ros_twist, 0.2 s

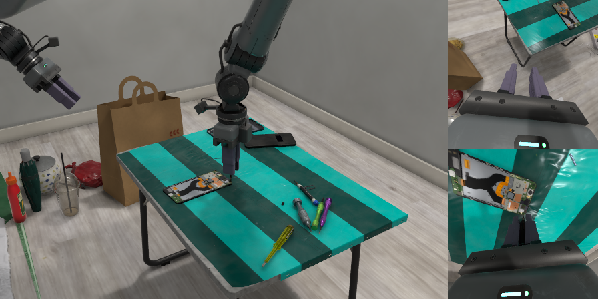R 172 -459 48, 0 0 -100, 95 -33 0, 13. L 319 -20 137, 3 -69 -72, -100 -4 0, 29. Base. Camera -843 -553 637, 88 10 -47, 11 -99 0

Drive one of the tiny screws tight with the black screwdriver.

right_twist: {linear: {x: 0.000, y: 0.000, z: 0.000}, angular: {x: 0.00, y: -0.01, z: -0.13}}
right_gripper: {position: 0.000}
left_twist: {linear: {x: 0.000, y: 0.000, z: 0.000}, angular: {x: 0.00, y: 0.00, z: 0.00}}
left_gripper: {position: 0.029}
cmd_vel: {linear: {x: 0.000, y: 0.000}, angular: {z: 0.00}}
